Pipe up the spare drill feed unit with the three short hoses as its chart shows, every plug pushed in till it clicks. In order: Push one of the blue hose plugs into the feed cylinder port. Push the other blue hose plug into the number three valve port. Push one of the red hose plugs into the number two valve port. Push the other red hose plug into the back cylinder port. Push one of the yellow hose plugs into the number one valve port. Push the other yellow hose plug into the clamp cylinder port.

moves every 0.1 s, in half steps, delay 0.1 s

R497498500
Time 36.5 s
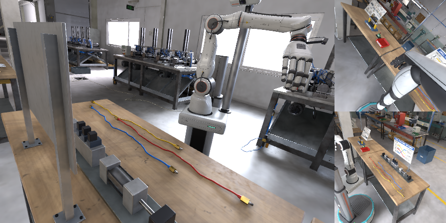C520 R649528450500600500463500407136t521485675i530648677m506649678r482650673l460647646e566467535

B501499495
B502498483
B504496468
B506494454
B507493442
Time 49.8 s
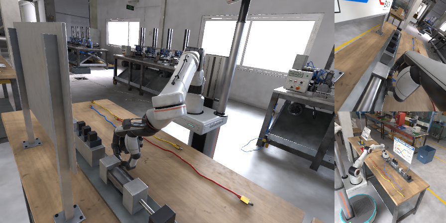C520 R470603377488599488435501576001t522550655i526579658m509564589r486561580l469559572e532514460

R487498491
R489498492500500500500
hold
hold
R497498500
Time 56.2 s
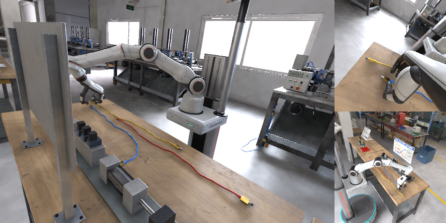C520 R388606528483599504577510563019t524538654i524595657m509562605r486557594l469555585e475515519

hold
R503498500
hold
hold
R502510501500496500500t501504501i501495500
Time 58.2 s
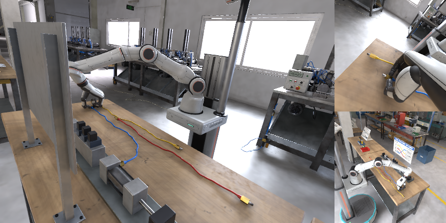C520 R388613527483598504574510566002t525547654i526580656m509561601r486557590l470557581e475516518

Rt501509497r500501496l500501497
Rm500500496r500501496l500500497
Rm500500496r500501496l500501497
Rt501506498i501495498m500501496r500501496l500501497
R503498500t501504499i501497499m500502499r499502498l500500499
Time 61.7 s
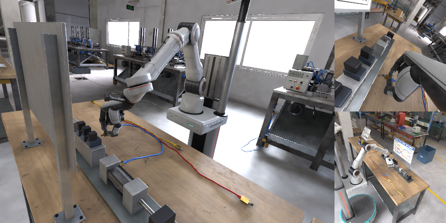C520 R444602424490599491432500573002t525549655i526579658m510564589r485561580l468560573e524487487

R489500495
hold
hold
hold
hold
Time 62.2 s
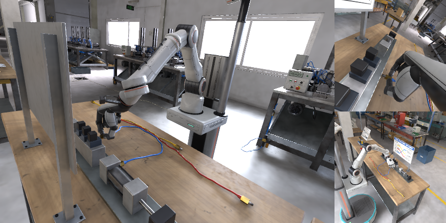C520 R441603422490599490432500573002t525549655i526579658m510564589r485561580l468560573e522489485

hold
R499498504
hold
R498498503
hold
R500498503
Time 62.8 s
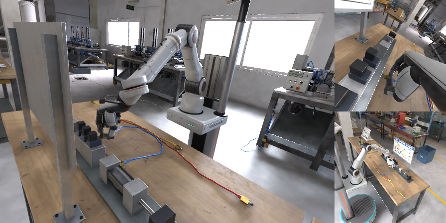C520 R441603423490599490432500573002t525549655i526579658m510564589r485561580l468560573e522489485

R500498503
R494496495499500502500
R487494488
R485496487499500502500
R485496487496500502500
R488496489
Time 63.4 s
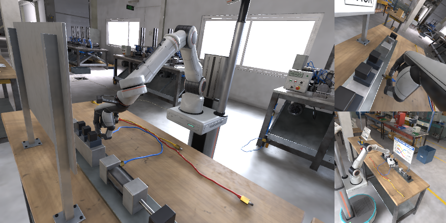C520 R438603420489599489432500573002t525549655i526579658m510564589r485561580l468560573e521491484

R491496491
R494500495
R495498496
R495498496
R495498496
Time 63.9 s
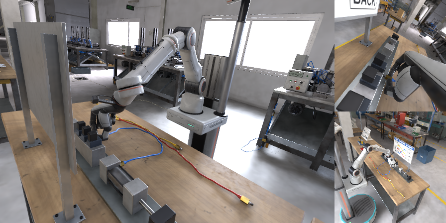C520 R436602417488599488432501573002t525549655i526579658m510564589r485561580l468560573e520492483

hold
R499496502
hold
hold
R498498499500502500500t502513495i502488493
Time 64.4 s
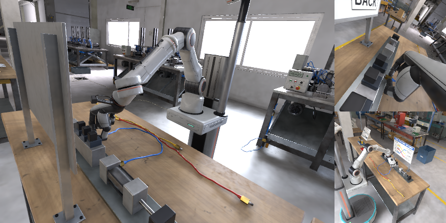C520 R435602417488599488432501573001t525549655i526579658m510564589r485561580l468560573e519493482

Rt503520490i504481488m500499501r500500501l501499501
R495498496500502500500t504524488i505478486l501499500
R494498495500502500500t504524487i505477485r500500499l501500500
R492498494500504500500m500501499
R492498494
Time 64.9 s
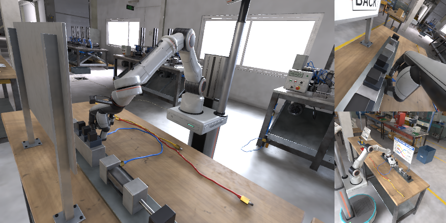C520 R435602416488599489433500574000t524549655i526579658m510563590r486561580l469559573e519494481

R490498490
R488498489497502500500
R488496489
R489496492500502500500
hold
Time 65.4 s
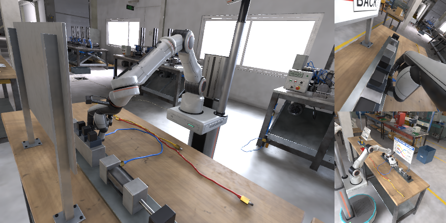C520 R433602415488599488435501576001t523550655i526579658m510564589r486561579l469559573e517496479

hold
hold
R497496500
R502496507
R502498507
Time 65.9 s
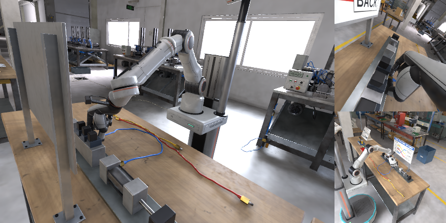C520 R433602414488599488435501576001t522550655i526579658m510564589r486561579l469559573e518496480

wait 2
Rt502513494i502488493
R500496503t499500500i500499500
Rt500499500i500501500
R500496503t500498500i500502500
R500496503t501498500i500502500
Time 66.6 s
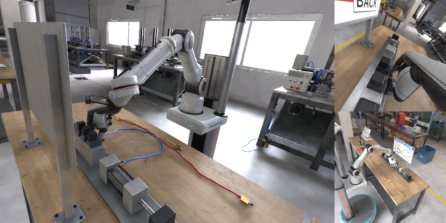C520 R433602415488599489435501576002t522549655i526579658m510564589r486561579l469559573e518496480

Rt500497500i500503500
Rt501493499i499510499m500498506r500500504l501498503
Rt500487502i498514499m500497510r500499506l500498504
Rt500491501m499497511r501495507l501497508
Rt500497499m499500509r500498508l500499505
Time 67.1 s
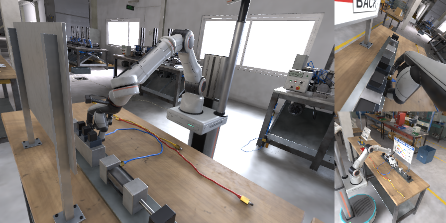C520 R433602415488599489435501576015t523540655i525590657m510562595r486560583l469558575e518496480

Rm499501506r500501505l501500504
R500494503i500500499m500501504r500501505l501500502
R504478505t501501500r500500503l501500502
R506460512500502500500l500500502
R512442528498512499500r500499501l500500502
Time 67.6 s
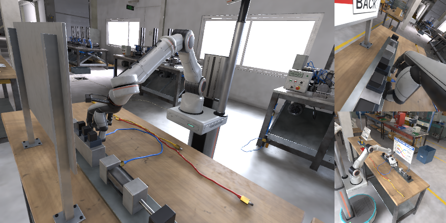C520 R434599415488599489435501576020t524537654i524595656m509562605r486558593l470556582e519494482

R513434549498524499500r500499501
R511448577498534496500l501499501
R509472603498542496500
R507492616498546496500
R505500618498548496500
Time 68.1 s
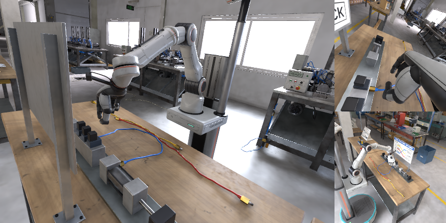C520 R437587434486598489459504591020t524538655i524595656m509562605r486557594l470556584e521485493

R504504620498548496500
R505504618500548497500
R506504621500548497500
R506506621500548497500
R505508618500548497500
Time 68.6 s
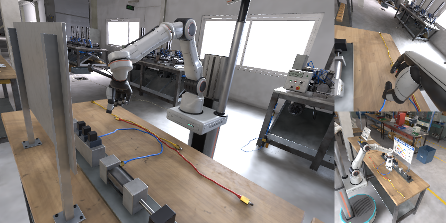C520 R438588466484598492502509600020t524538655i524595656m509562605r486557594l470555584e520479505

R506516614498546499500
R504532592498542499500
R505550568500536497500
R503558540501526498500
R501554518500514500500
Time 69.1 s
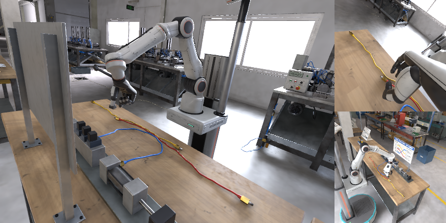C520 R439597490483598495539511591020t524538655i524595656m509562605r486557594l470555584e515479510

R501542506
R502532504
R502516501
R502504501500500500500
hold
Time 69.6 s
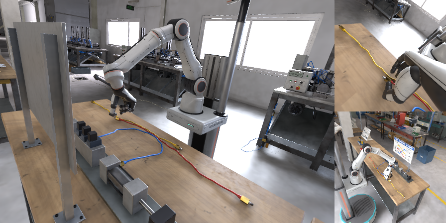C520 R439606491483598496543511590020t524538655i524595656m509562605r486557594l470555584e512481509

hold
hold
hold
R503498500
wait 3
R504508498500508500500t500505500i500495500
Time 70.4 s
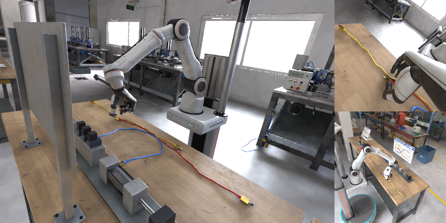C520 R439606491483598496543511590020t524538655i524595656m509562605r486557594l470555584e512481509

R506516495502514501500
R506518495502510501500
R505516496t500502500i500497500
R500512493i500497500
R495506489t500501500
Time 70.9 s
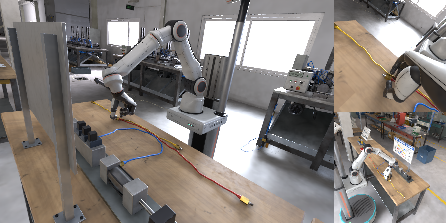C520 R440611489483598498549510587011t524543655i525590657m509562605r486557594l470555584e510484506

R494504488t500500499i500498499
R495506489t501503498i501495498m500500497r500501497l500500498
R498508496t500504498i501494498m500500495r500500496l500500496
R500506500t500504499r500500496l501501496
R502504504t499499502i499503502m500500503r500500503l500500502
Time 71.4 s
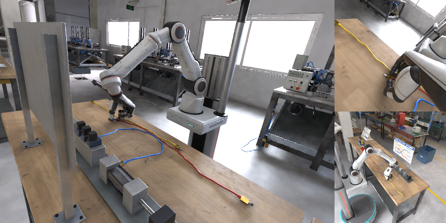C520 R439613487483598498549510587005t525547653i526584655m509562600r486557590l470556581e508486504

Ri499504502m500500503r500500503l500500503
Ri499505502m500500503r500500503
Rt500499500i499504501m500500502l501500501
R502500501500498500500t500504500i500499501
R502502504498486499500t500507500i500496501
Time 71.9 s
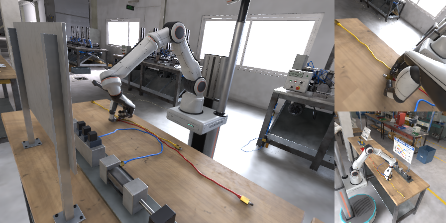C520 R439613487483598498549510587008t524545655i525588656m509561604r486557593l470556584e508486504

R504502505498476499500t500506500
R504502505497482500500i500495500
R500502503499492502500t500499499i500498499
Rt501502498i501496498m500501498r500500498l500500499
Rm500500496r500500496l500501497
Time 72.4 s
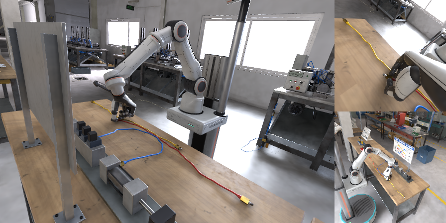C520 R440613488483599496538510592002t524550654i525583656m509561604r486557593l470556584e510484505

Rm500500496l500500496
Rm500500496r499501496l500501497
hold
Rl500501499
Rm500500499r500501499
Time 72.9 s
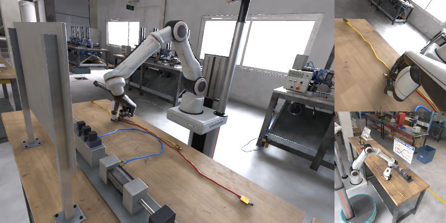C520 R440613488483599496538510592000t525551654i526583656m509562598r486558588l469557579e510484505

hold
hold
Rr500500499l501500499
hold
hold
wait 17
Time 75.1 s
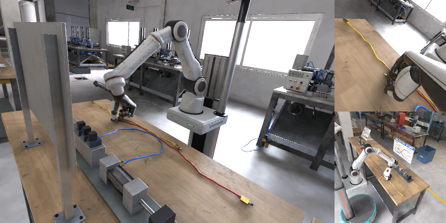C520 R440613488483599496538510592000t525551654i526582656m509562598r486558587l470557578e510484505

Rt500503499
hold
hold
R499498502
R499496502
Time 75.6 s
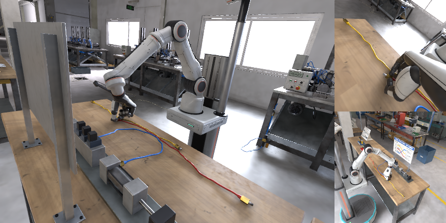C520 R440613488483599496538510592000t525551654i526582655m509562598r486558587l470557578e510484505

R499492502
R500488500i500496499m500500499
R502484501t500504499m500501498r500501499l500500499
R502482501i501495498m500501497r500501498l500500498
R502488501t501506498i501494498m500501497r500501497
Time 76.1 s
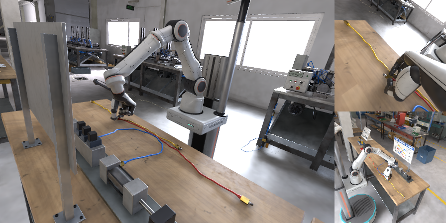C520 R439610488483598495538511592000t524551654i526582656m509562597r486559586l469557578e511483506

Ri501494497m500500497l501501498
Rt501507497i501493497r500501497l501501498
Rt501508496i502492496m500500498l500501498
R502496501t501509496m500501497r499501497l500501498
R501486498
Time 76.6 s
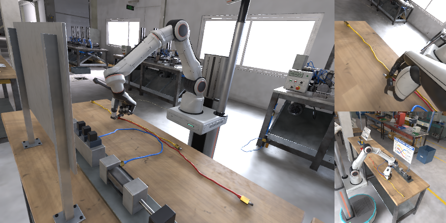C520 R439609488483598496538511592000t525551654i526582657m509563592r486560582l469559574e512483506

R501472491
R503458485501494498500i501491496m500500498r500501498l500500499
R504450481504486498500
R506442468508476499500
R511440451511468498500
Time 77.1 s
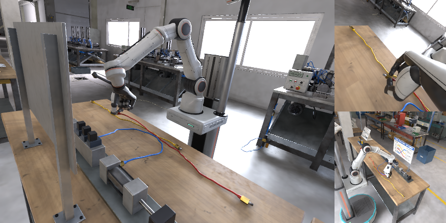C520 R440598482485599497528508596000t524551655i526582657m509564589r486561580l468559573e516480507

R517448433511464498500
R522462419513460499500
R525482412514460501500
R527494408514460501500
R527500408513460502500
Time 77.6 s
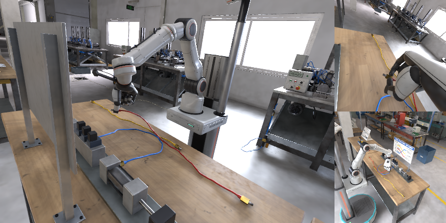C520 R445589463486599503496496600000t524551655i526582657m509564589r486561580l468559573e521481500

R528502411510460503500
R529502410510460503500
R529500410511460505500
R529502410510460507500
R527504413508460506500
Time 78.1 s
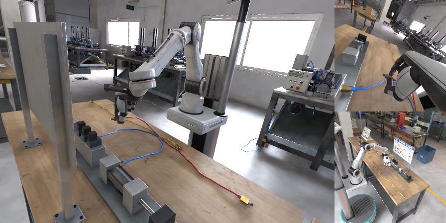C520 R452589438481598509459483590000t524551655i526582657m509564589r486561580l468559573e526486488

R521512417508460506500
R516522425507464508500
R501536444502474507500
R490544463500484503500
R483542475499492502500
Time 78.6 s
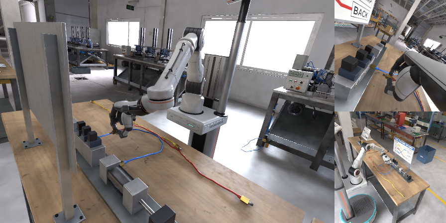C520 R455597418472596510435474572000t524551655i526582657m509564589r486561580l468559573e530494476

R480534480
R481518486
R484506488
R492500494
hold
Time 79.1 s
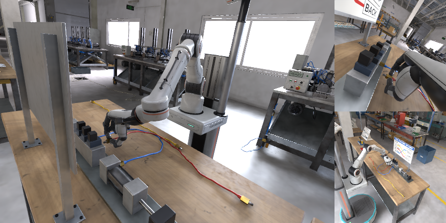C520 R450602413472595509434474571000t524551655i526582657m509564589r486561580l468559573e528499472

hold
hold
hold
R498498503
hold
hold
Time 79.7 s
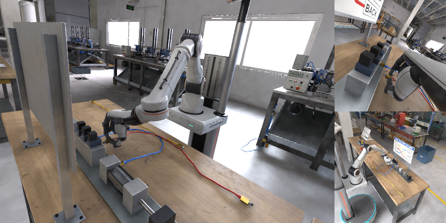C520 R450602413472595509434474571000t524551655i526582657m509564589r486561580l468559573e528499472

hold
R492498497
R484498491499498502500
R479500487496498502500
R482498487
R487498491499500502500
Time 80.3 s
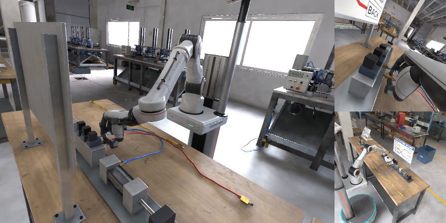C520 R447603410471595507434474571000t524551655i526582657m509564589r486561580l468559573e526501470

R490498493
R494498495
R495496496
R495498496
R495498496
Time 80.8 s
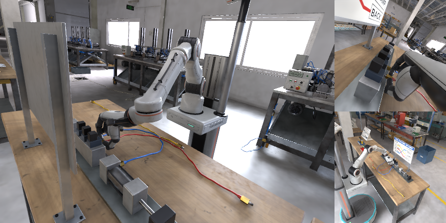C520 R444602408470595507434474571000t524551655i526582657m509564589r486561580l468559573e525503469

R496498499
hold
hold
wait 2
R497498500t503514494i503486492m500500501r500500501
R497498498497502500500t504522489i504479487
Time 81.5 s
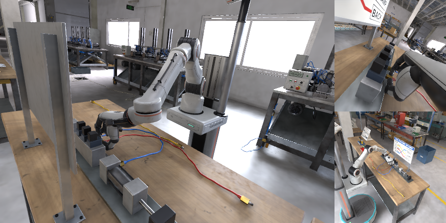C520 R444603408470595507434474571000t524551654i526582657m509564589r486561580l468559573e525504469

R495498496
R494498495500502500500t504523488i504478486r500501499
R492496494500502500500m500500499
R490498493
R487498491497502500500
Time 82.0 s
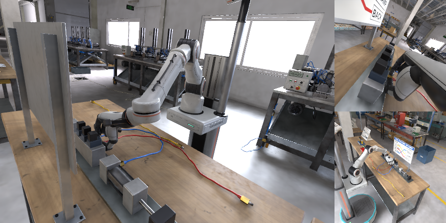C520 R443603406470595507435474572000t523552655i525582657m509564589r486561580l469559573e524506468

R485498489
R487498491500502500500
R489496492500502500500
R489498492
hold
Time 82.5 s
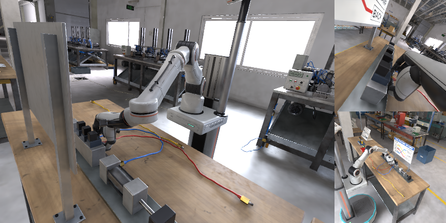C520 R442603405470595507437475574000t522552654i525582657m509564589r486561580l469559573e523508466

hold
R496498502
R501496508
R503498510500500500500
hold
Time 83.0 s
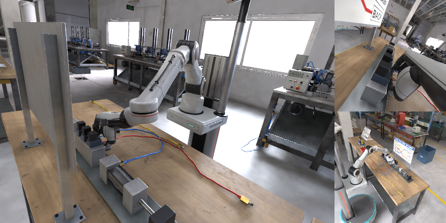C520 R442603405470595506437475573000t522552655i526581657m509564589r486561580l469559573e524507467

hold
R499498504t504517491i504483490
Rt501506497i501494497
R498496503t500499500i499500500
Rt499499500i498502500
R499496504t500498500i499503500
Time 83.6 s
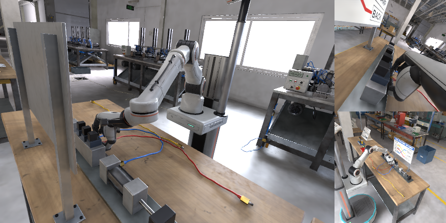C520 R442602405470595507437475574000t522551655i526581657m509564589r486561580l469559573e524507467

R499496504t500498500i499503500
Rt501494500i499506500m500499503r500499502l500499502
Rt502488500i499510500m500499508r500500505l500500504
Ri499510500m500497510r500497508l500499505
Rm499499510r500499504l502496505
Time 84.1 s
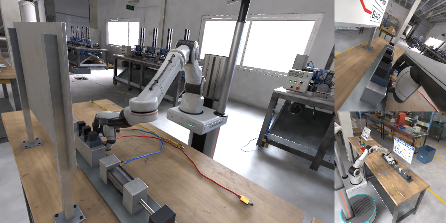C520 R442602406470595507437475574011t523544655i525589657m509562593r486561582l468558575e523507467

Ri500502499m499500508r500496506l502497506
R500496503r500497505l501499505
R500488503t500501500m500501503l500501504
R502476504t500501500r500500503l500500502
R507462508r500501502l501500502
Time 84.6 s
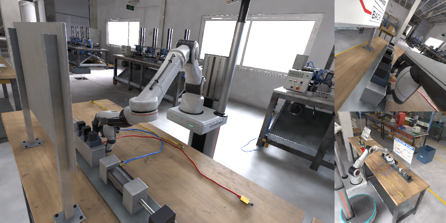C520 R442601406470595507437475574020t524537655i524595656m509562604r486556592l469556583e524506467

R514452515
R522446524
R531448532
R529456531
R523468527
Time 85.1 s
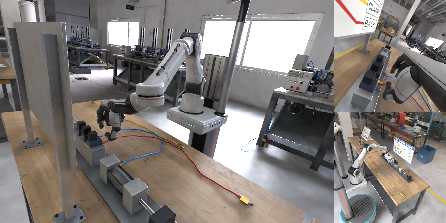C520 R448588411470595506437475573020t524538655i524595656m509562605r486557594l470556585e529495476

R513484517
hold
hold
hold
hold
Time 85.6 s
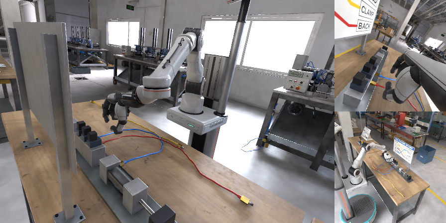C520 R450585413470595507437475574020t524538655i524595656m509562605r486557594l470556585e530493477

B499505499
B497515499
B494528500
B491540500
B489549500
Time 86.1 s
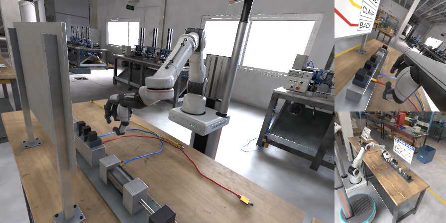C520 R457585409470595506437475574020t524538655i524595656m509562605r486557594l470556585e539493471

B488556499
R502498501 B488560499
B487562500
B487560500
B488556499
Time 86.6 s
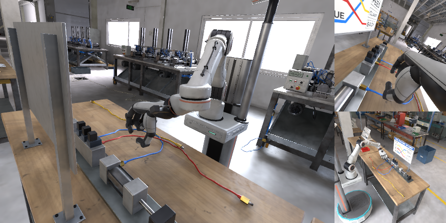C520 R484585391470595507437475574020t524538655i524595656m509562605r486557594l470556585e566493453

B489551499
B491541500
B493530500
B496517500
hold
